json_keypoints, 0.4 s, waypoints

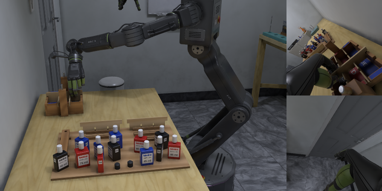R 424 52 386, 0 0 -100, 100 0 0, 96, tips 15 -12 123, 21 106 124, 4 106 125, -13 107 122, -28 104 102. L 456 622 67, -8 4 -100, 46 -88 -7, 0, tips 16 -39 124, 24 -54 125, 6 -53 125, -10 -43 56, -22 -42 51. Base. Camera -342 1798 611, 34 -86 -37, -93 -36 0
{"right": {"points": [424.3, 52.1, 505.6, 366.1, 51.8, 385.6, 482.1, 51.8, 385.5], "thumb": [15.0, -12.0, 123.1], "index": [21.1, 105.7, 124.2], "middle": [4.0, 106.3, 125.3], "ring": [-12.5, 106.7, 121.6], "little": [-28.1, 104.4, 102.2]}, "left": {"points": [465.3, 616.3, 186.3, 460.5, 612.7, 66.0, 451.3, 630.4, 67.5], "thumb": [15.5, -38.5, 123.6], "index": [23.9, -53.7, 125.2], "middle": [5.9, -52.7, 125.0], "ring": [-10.1, -43.4, 55.7], "little": [-21.8, -41.6, 51.0]}, "base": [0.0, 0.0, 0.000]}

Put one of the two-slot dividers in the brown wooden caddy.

{"right": {"points": [424.1, 52.1, 505.6, 365.9, 51.9, 385.7, 481.9, 51.9, 385.5], "thumb": [14.9, -12.0, 123.1]}, "left": {"points": [464.7, 616.2, 175.5, 460.1, 612.4, 55.2, 450.8, 630.3, 56.7], "thumb": [16.2, -48.4, 120.1], "index": [22.8, -49.4, 123.4], "middle": [5.6, -48.6, 123.0], "ring": [-10.4, -42.8, 55.8], "little": [-21.3, -41.2, 51.9]}, "base": [-0.1, 0.0, 0.000]}
